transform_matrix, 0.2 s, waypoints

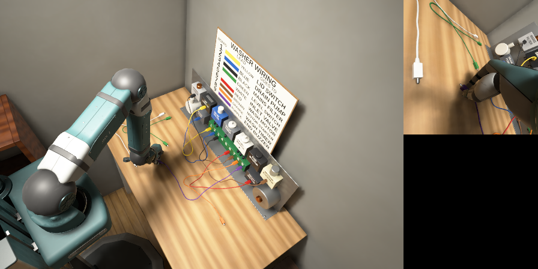R 463 151 19, 9 -14 -99, 84 54 0, 1, tips 15 35 125, 16 58 126, 6 44 74. Base. Camera 110 -425 1134, 44 40 -80, 73 -68 7
matrix: -0.531 0.843 0.093 0.463 0.830 0.539 -0.144 0.151 -0.171 0.001 -0.985 0.019; gripper: 0.001; thumb: 0.015 0.035 0.125; index: 0.016 0.058 0.126; middle: 0.006 0.044 0.074
base: 0.000 0.000 0.000

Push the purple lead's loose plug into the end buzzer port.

matrix: -0.530 0.843 0.088 0.463 0.832 0.537 -0.140 0.151 -0.165 0.000 -0.986 0.019; gripper: 0.000; thumb: 0.016 0.051 0.119; index: 0.018 0.044 0.120; middle: 0.006 0.044 0.066
